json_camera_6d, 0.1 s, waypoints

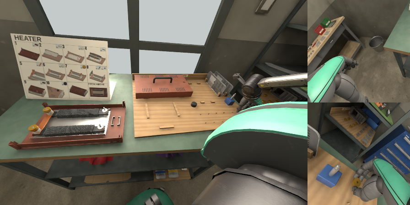R 501 44 625, -9 71 70, 98 -5 18, 17, tips 14 30 124, 24 62 126, 6 62 125, -10 40 64, -21 40 58. L -548 218 107, -9 72 69, 91 34 -23, 96, tips 15 12 123, 21 -106 124, 4 -106 125, -13 -107 122, -28 -104 102. Base. Head -35 37. Camera 446, 9 -71 -70
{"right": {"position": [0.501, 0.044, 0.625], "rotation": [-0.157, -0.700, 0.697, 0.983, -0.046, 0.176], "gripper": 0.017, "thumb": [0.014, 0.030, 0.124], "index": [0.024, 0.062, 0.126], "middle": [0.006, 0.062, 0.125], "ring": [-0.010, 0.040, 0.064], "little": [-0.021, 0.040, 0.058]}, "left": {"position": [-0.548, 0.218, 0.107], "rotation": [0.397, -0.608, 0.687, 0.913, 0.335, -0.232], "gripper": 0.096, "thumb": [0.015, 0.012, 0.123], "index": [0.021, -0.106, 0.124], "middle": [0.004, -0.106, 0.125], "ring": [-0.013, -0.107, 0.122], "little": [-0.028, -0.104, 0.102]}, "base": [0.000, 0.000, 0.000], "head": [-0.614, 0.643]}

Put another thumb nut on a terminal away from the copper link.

{"right": {"position": [0.506, 0.006, 0.589], "rotation": [-0.151, -0.697, 0.701, 0.985, -0.044, 0.169], "gripper": 0.003, "thumb": [0.016, 0.042, 0.121], "index": [0.023, 0.054, 0.124], "middle": [0.006, 0.058, 0.123], "ring": [-0.010, 0.040, 0.060], "little": [-0.021, 0.040, 0.055]}, "left": {"position": [-0.548, 0.217, 0.107], "rotation": [0.405, -0.610, 0.681, 0.910, 0.339, -0.238], "gripper": 0.096, "thumb": [0.015, 0.012, 0.123], "index": [0.021, -0.106, 0.124], "middle": [0.004, -0.106, 0.125], "ring": [-0.013, -0.107, 0.122], "little": [-0.028, -0.104, 0.102]}, "base": [0.000, 0.000, 0.000], "head": [-0.602, 0.640]}
